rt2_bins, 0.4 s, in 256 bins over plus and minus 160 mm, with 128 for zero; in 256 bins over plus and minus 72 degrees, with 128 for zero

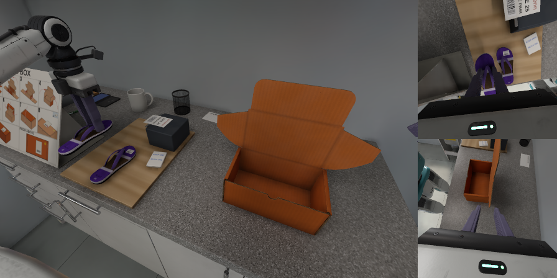R 556 -212 245, 0 56 -83, 100 0 0, 39. L 427 566 127, 1 0 -100, -4 -100 0, 29. Base. Head 25 38. Camera 148 37 444, 71 33 -61, 42 -91 0

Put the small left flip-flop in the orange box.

0 128 128 128 128 128 128 176 136 43 145 135 123 92 204 128 128 128 128 128
